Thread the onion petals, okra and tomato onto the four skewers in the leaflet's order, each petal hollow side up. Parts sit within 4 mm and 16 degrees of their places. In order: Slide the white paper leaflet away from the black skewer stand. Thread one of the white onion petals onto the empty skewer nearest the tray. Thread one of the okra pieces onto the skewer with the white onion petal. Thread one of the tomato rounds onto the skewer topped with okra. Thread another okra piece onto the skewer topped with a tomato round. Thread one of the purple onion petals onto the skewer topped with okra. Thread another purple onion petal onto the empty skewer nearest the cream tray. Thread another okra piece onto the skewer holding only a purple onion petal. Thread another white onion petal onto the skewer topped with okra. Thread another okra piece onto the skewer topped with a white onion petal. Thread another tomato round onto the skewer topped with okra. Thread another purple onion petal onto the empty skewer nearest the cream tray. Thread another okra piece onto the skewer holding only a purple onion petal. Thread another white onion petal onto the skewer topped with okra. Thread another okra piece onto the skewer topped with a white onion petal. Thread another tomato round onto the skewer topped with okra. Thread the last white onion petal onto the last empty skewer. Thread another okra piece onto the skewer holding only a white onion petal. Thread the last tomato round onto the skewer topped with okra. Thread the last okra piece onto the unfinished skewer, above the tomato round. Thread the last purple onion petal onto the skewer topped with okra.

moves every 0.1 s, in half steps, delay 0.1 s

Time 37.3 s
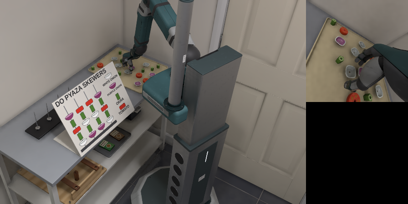C541 R474821695500600500448500586060t515509624i521584625m504584625e506685649

R498526514t500505500i500495500m500495500
R497524509i500495500m500495500
R499520504t500503500i500495500m500495500
R500514500t500503500i500495500m500495500
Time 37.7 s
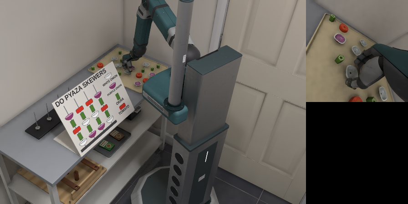C541 R473826698500600500449500586046t516517624i521577625m504577625e505690652

R500508500t500503500i500495500m500495500
Rt500504500i500495500m500495500
Rt500504500i500495500m500495500
Rt500499500i500495500m500495500
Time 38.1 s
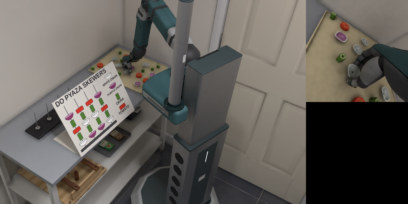C541 R473828698500600500449500586037t516519624i521572625m504571625e505692652

Rt500502500i500499500m500499500
Rt500507499i500498499
Rt500512498i500497499m500500499
R500498500t500510498i500496499m501498499
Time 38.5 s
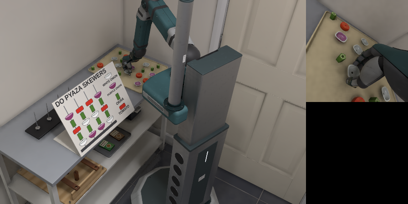C541 R473828698500600500449500586036t516519624i521570625m504570626e505692652

R500486500t500509499i500493499m501496499
R500468500t501508499m500495499
R494448497500498500500
R484436491500496500500
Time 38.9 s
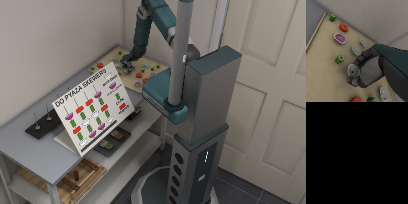C541 R473825698500600500449500586033t515521624i521570625m504569625e505689651

R465434481500492500500
R448440471500488500500
R426450462500482500500
R412458454500480500500
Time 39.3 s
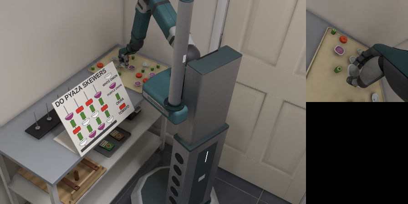C541 R467812694500600500444500583033t515521624i521569625m504569625e505678644

R406466448500478500500
R405472444500478500500
R406474440500478500500
R408474434499480501500
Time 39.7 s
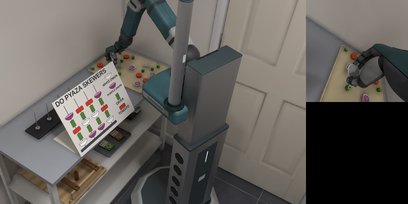C541 R448805684500600501432500573033t515521624i521569625m504569625e498674636

R412474427499480501500
R417474422500478500500
R425474416500478500500
R430474411500478500500
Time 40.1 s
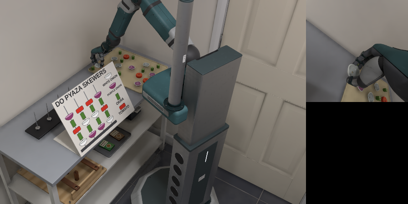C541 R430799670500600500421500562033t515521624i521569625m504569625e491672626

R437476406500478500500
R440476403499478501500
R443478400499480501500
R443480400500480500500
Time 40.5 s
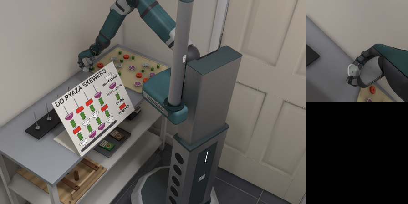C541 R417794652500600501413500548033t515521624i521569625m504569625e487669616

R443484400500478500500
R444490402500478500500
R450500410500482500500
R458506422499486501500
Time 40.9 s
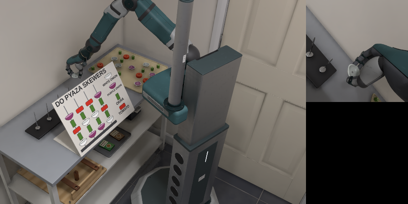C541 R405791632500600501406500534033t515521624i521569625m504569625e483668607

R470512447499490501500
R485516469500494500500
R494512486
hold
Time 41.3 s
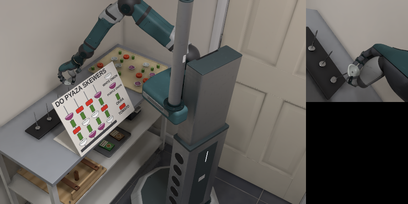C541 R399793620500600500404500527033t515521624i521569625m504569625e480671602

hold
hold
R500506500
R501512499
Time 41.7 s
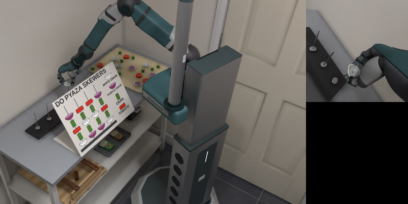C541 R399794620500600500404500526033t515521624i521569625m504569625e479671602

R501516499
R500516500499500499500
R497522500498500496500
R497528500498500490500
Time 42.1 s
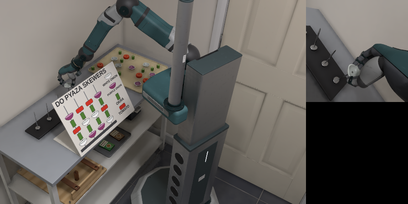C541 R399797619500600500404500526033t515521624i521569625m504569625e478673602

R496534502497500483500
R494538503495500479500
R496542502495500485500
R497542500497500492500
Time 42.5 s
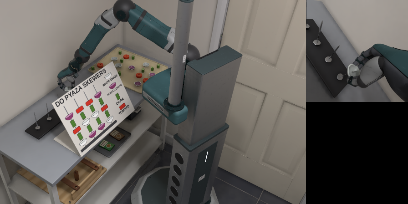C541 R398804620511599497404511526033t515521624i521569625m504569625e474679603

R499542501t501510498m501498499
R499542501
R499542501
R500538500
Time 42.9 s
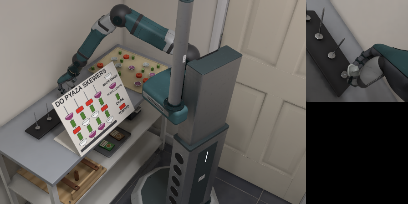C541 R398812620515599496405516526033t516521624i521569625m504569625e471686604

R500532500
R500528500
R500520500500500500500
R500512500
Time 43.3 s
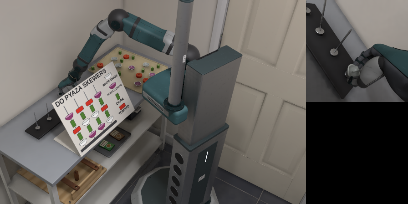C541 R398820620515599496405515526033t516521624i521569625m504569625e468692604

R500506500
hold
hold
hold
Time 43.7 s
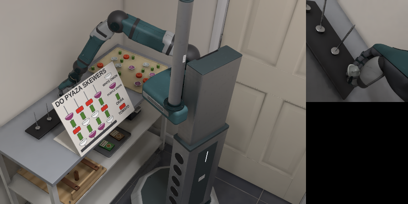C541 R398821620515599496405516526033t516521624i521569625m504569625e468693605

Rt501505500i500497500m500499500
R500498500t500499500i500499500m500499500
R500496500t500498500i500502500m500502500
R500494500t500496500i500504500m500504500
R500482500t500495500i500509500m500508500
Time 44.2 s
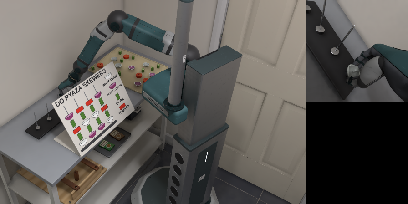C541 R398821620515599496405515526036t515519624i521570626m504569625e468693605

R500464500i500507500m500507500
R500434500t500499500
R501412501501500501500t500501500i500501500
R503418503503500508500t500502500
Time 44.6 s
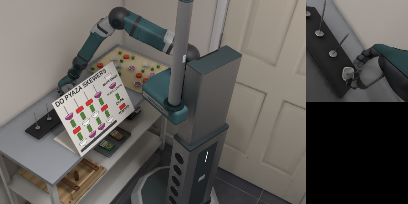C541 R398813620515599496405515526048t515514624i521578626m504577625e470687604

R506436505503502514500
R506448508505502518500
R506450511505502518500
R511452529503506511500
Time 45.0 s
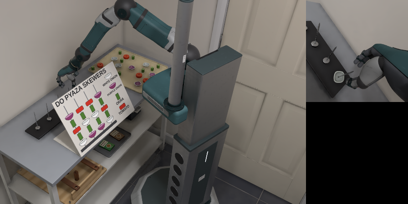C541 R398799621505600498404506527046t515516624i521578626m504577625e477675603

R515458552502510504500
R520478579500514500500
R525500597500518500500
R528518605500520500500
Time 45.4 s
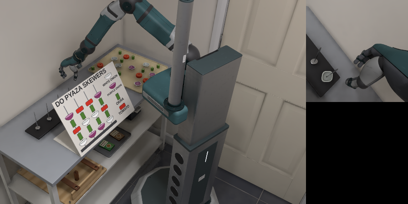C541 R401790631500600500406500533046t516516624i521578626m504577625e482669606

R529526609500520500500
R531530611500520500500
R531534611500520500500
R529538609500520500500
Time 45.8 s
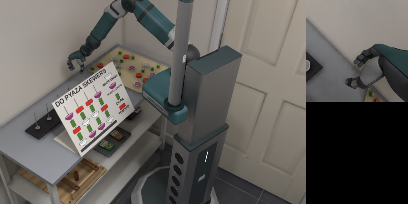C541 R407795652500600500412500547046t515516624i521578626m504577625e483674617

R529540609500518500500
R531542608501518501500
R531542608501518501500
R529546604501516501500
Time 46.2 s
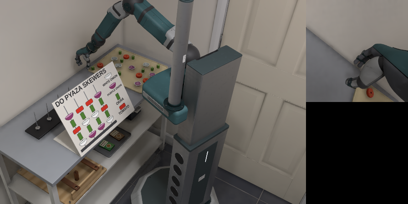C541 R412804675500600499419501559046t515516624i521578626m504577625e484683628

R529548601501516501500
R526550590500514500500
R523546576500510500500
R515536552501506501500
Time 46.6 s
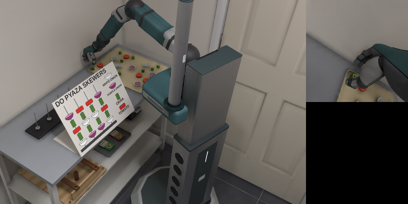C541 R418814695500600499427501568046t516516624i521578626m504577625e486696638

R510526531501504501500
R505512515
R503504506
R501500501
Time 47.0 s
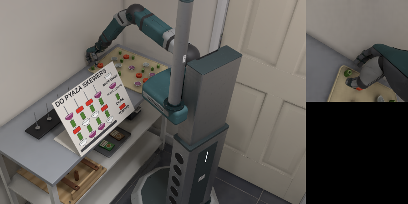C541 R420819702500600500429500570046t516516624i521578626m504577625e486703642

hold
R500500500t500505500i500494500m500495500
R499506501
R497514503t500505500i500494500m500495500
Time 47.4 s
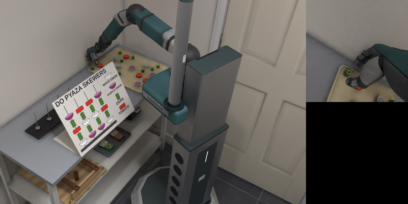C541 R420820703500600500429500570042t516518625i521575626m504575625e486703642

R497522503t500504500i500493500m500495500
R496526502t499504500i500494500m500495500
R496526502t499504500i500493500m500495500
R499520501t500505500i500493500m500495500
